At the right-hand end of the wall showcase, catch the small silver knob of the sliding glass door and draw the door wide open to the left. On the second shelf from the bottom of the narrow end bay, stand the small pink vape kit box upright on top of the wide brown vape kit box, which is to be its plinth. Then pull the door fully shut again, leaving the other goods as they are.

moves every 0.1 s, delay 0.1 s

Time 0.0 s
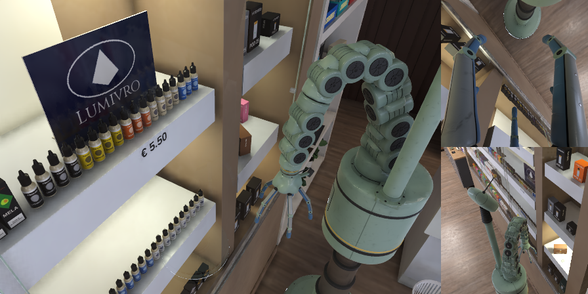C539 R553725435500600500447500415182t500400692i595469692m559581692r441581692l405469692e567596439

hold
R499495502t500506500i494502500m497495500r503495500l506502500
R496487504501500501500t500512500i489504500m493491500r507491500l511504500
R494477507503501502500t500511500i489504500m493491500r507491500l511504500
R494468510504501502500t500509500i490503500m494491500r506491500l510503500
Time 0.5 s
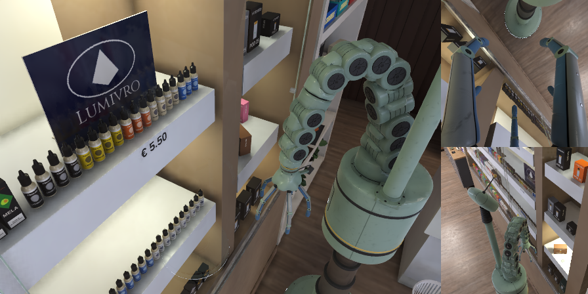C539 R552721436499600501447500415169t500409692i586472692m553573692r447573692l414472692e569594440

R493460513505500504500t500506500i490503500m494491500r506491500l510503500
R495454518506499505500t500505500i490503500m494491500r506491500l510503500
R498450520506499505500t500505500i490503500m494491500r506491500l510503500
R502449521507499505500t500507500i490503500m494491500r506491500l510503500
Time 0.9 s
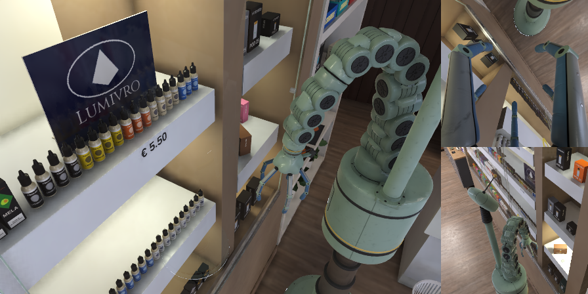C539 R550704443492599508447503415146t500418692i574476692m545563692r455563692l426476692e580582440

R506450521508499506500t500508500i489503500m494491500r506491500l510503500
R511451520508498507500t500509500i489503500m493491500r507491500l511503500
R514451519507498507500t500509500i489503500m493491500r507491500l511503500
R518451519507498507500t500509500i489504500m493491500r507491500l511504500
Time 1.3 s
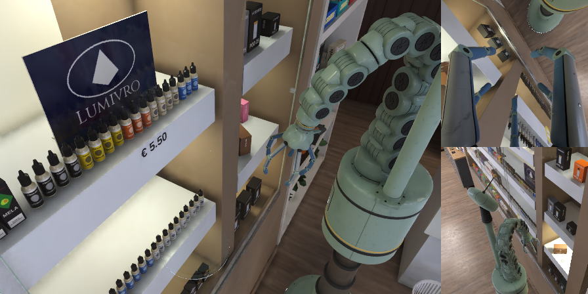C539 R553683452482597517449505414120t500428692i560480692m537551692r463551692l439480692e601570441

R520451517507498507500t500509500i489504500m493491500r507491500l511504500
R523452516507498507500t500509500i489504500m493491500r507491500l511504500
R524453515506499507500t500510500i489504500m493490500r507490500l511504500
R525453516506500506500t500510500i488504500m493490500r507490500l512504500
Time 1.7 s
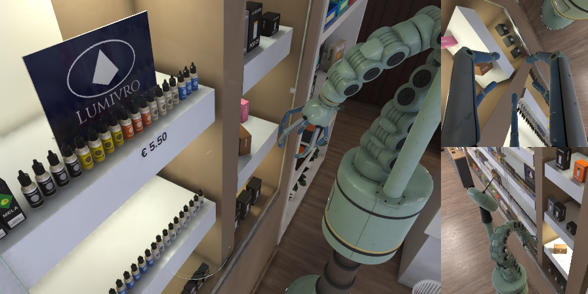C539 R561662460470592524451507413093t500440692i547485692m529540692r471540692l453485692e627564443

R523453517506500507500t500511500i488504500m493490500r507490500l512504500
R523453518506500507500t500512500i488504500m493490500r507490500l512504500
R521454521505500507500t500512500i488504500m493490500r507490500l512504500
R518455523505501507500t500512500i495502500m497495500r503495500l506502500
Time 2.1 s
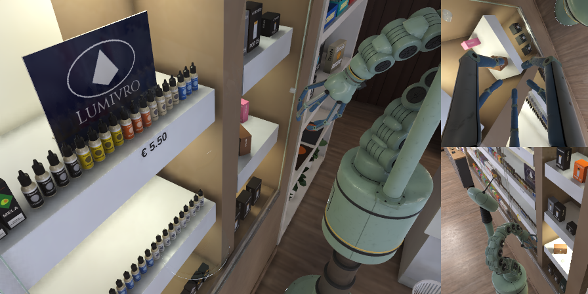C539 R571642467459586531451507413063t500455692i532490692m520527692r480527692l468490692e652564448

R515456527506502508500t500513500i496501500m497496500r503496500l504501500
R512455529506503509500t500508500
R511457532506503509500t500512496i481506494m488484494r512484494l519506494
R508459534506503509500t500503500i499500500m500499500r500499500l501500500
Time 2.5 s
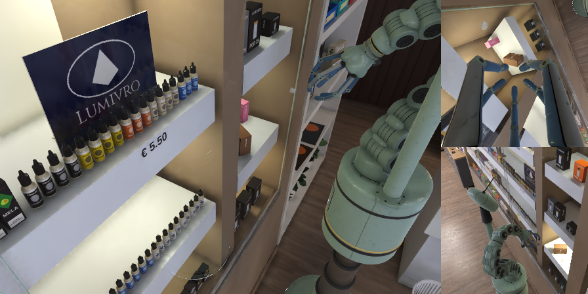C539 R577623479449578537448507415044t500469692i526492692m516522692r484522692l474491692e667566452

R506461535506503510500t500508498i491503497m495493497r505493497l509503497
R507463535505502510500t500499502i510497503m506508503r494508503l490497503
R507467534505502510500
R506470532505502510500
